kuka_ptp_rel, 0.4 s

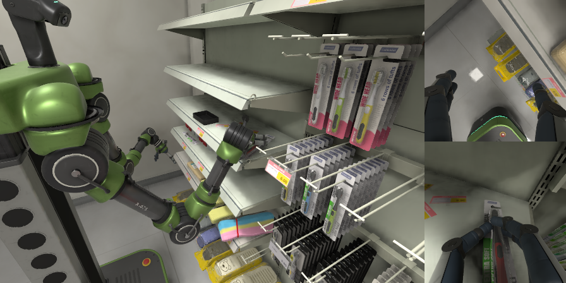R joints 2 29 121 50 -100 67, 679 -125 1042, 90 20 -39, 32 -91 27, 6, tips 0 -14 144, 12 1 143, -12 17 147. L joints 55 10 93 42 -95 83, 422 572 634, 16 17 -97, 72 -70 0, 126, tips 0 75 145, 12 -74 147, -12 -74 147. Torso joints 436. Camera 180 -714 1418, 39 80 -45, 90 -44 -1

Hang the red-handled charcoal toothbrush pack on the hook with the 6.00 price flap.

R: PTP_REL {A1 5.72, A2 -4.30, A3 12.62, A4 8.61, A5 -5.33, A6 4.38}
R: GRIP(0.0)
R: SET_thumb({thumb_x 0.0, thumb_y -3.9, thumb_z 2.0})
R: SET_index({index_x 0.0, index_y 3.2, index_z 1.6})
R: SET_middle({middle_x 0.0, middle_y 4.1, middle_z 1.9})
